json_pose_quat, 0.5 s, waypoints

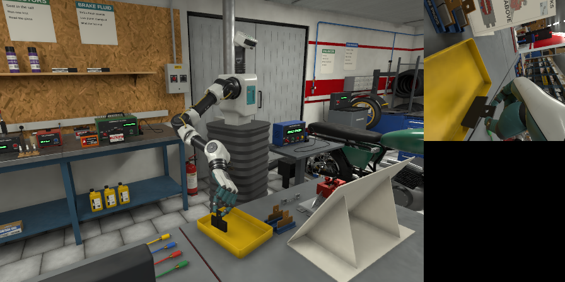R 400 -659 98, -1 -56 -83, 100 -1 0, 11, tips 15 29 124, 15 64 125, 7 45 62, -10 43 56, -22 41 51. Base. Camera 892 -1188 533, -68 69 -25, 72 69 -3
{"arm": {"position": [0.400, -0.659, 0.098], "rotation": [0.205, 0.682, 0.671, -0.207], "gripper": 0.011, "thumb": [0.015, 0.029, 0.124], "index": [0.015, 0.064, 0.125], "middle": [0.007, 0.045, 0.062], "ring": [-0.010, 0.043, 0.056], "little": [-0.022, 0.041, 0.051]}, "base": [0.000, 0.000, 0.000]}

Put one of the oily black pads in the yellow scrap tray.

{"arm": {"position": [0.400, -0.627, 0.060], "rotation": [0.194, 0.687, 0.672, -0.196], "gripper": 0.000, "thumb": [0.016, 0.044, 0.119], "index": [0.018, 0.049, 0.120], "middle": [0.007, 0.044, 0.063], "ring": [-0.010, 0.042, 0.056], "little": [-0.021, 0.041, 0.052]}}
